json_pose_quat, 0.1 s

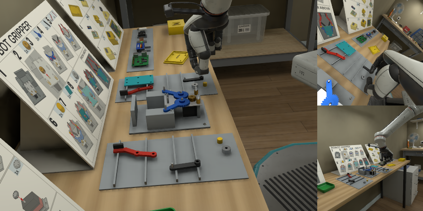R 526 -85 855, 2 3 -100, -22 -98 -4, 5, tips 24 48 155, 25 85 157, 9 63 101, -14 57 89, -31 57 82. Camera 914 695 1255, -28 -82 -50, -93 36 -9
{"arm": {"position": [0.526, -0.085, 0.855], "rotation": [0.018, -0.994, 0.110, -0.007], "gripper": 0.005, "thumb": [0.024, 0.048, 0.155], "index": [0.025, 0.085, 0.157], "middle": [0.009, 0.063, 0.101], "ring": [-0.014, 0.057, 0.089], "little": [-0.031, 0.057, 0.082]}}

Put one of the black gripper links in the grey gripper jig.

{"arm": {"position": [0.500, -0.110, 0.842], "rotation": [0.025, -0.987, 0.156, -0.006], "gripper": 0.004, "middle": [0.009, 0.063, 0.103], "ring": [-0.014, 0.057, 0.092], "little": [-0.030, 0.056, 0.083]}}
